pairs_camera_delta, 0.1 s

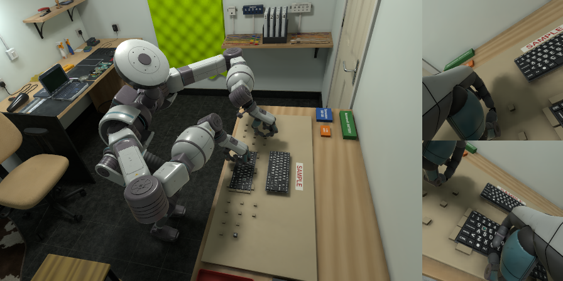R 123 104 1306, 6 74 67, 94 18 -28, 5, tips 24 40 133, 26 76 135, 8 54 92. L 274 -24 1404, 11 75 65, -98 -1 18, 1, tips 25 -43 133, 27 -72 135, 9 -55 79. Camera 964, -11 -75 -65

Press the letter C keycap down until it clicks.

R: position x=-5 y=+1 z=-33 rotation rx=-0.1 ry=+0.0 rz=+0.0 grip=+1 thumb thumb_x=+0 thumb_y=+0 thumb_z=+0 index index_x=+0 index_y=+1 index_z=+1 middle middle_x=+0 middle_y=+0 middle_z=+0 | L: position x=-14 y=+18 z=-24 rotation rx=+0.1 ry=+0.0 rz=+0.0 grip=-1 thumb thumb_x=+1 thumb_y=-5 thumb_z=-2 index index_x=+1 index_y=+4 index_z=-2 middle middle_x=+0 middle_y=+0 middle_z=+0
